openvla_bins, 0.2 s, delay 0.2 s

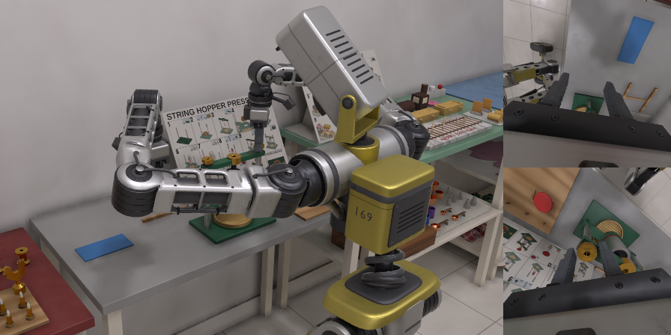R 21 -66 1632, -3 91 42, -9 42 -90, 39. L -244 43 1382, -3 91 42, -61 -35 71, 59. Base. Camera 854, 3 -91 -42

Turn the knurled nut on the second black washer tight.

128 128 128 126 204 163 0 128 128 128 128 128 128 136 128 128 128
